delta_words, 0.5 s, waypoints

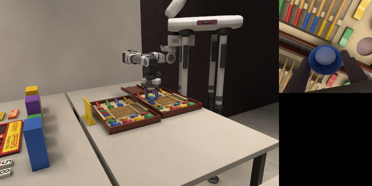R 56 403 1188, 0 100 1, 90 1 -44, 55. Base. Camera 492, -1 30 95, 100 4 0

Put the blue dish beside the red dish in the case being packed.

R right 70 down 18 near 63 ccw 10 close 10 B500500500
